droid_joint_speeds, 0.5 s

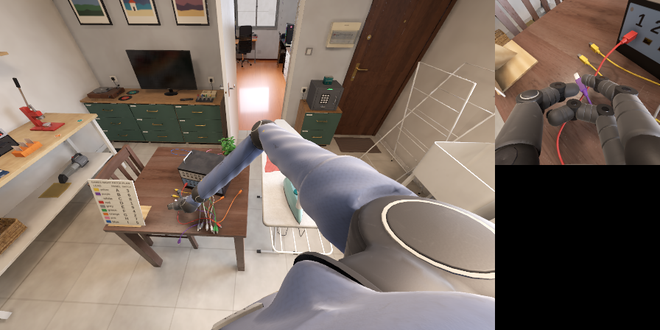R joints 74 22 -127 87 -2 -44 -137, 892 -18 806, 73 20 -66, 7 -97 -22, 0, tips 0 -8 166, 15 16 177, -15 -25 119. Torso joints 911. Base. Camera 128 -49 1731, 61 -39 -69, -54 -84 0

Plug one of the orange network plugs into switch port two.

[0.08, -0.09, -0.20, -0.18, 0.27, 0.84, -0.52, 1.00, 0.000, 0.000, 0.000, 0.000, 0.000, 0.000, 0.000, 0.000, 0.000, -0.002, 0.000, 0.000, 0.000]
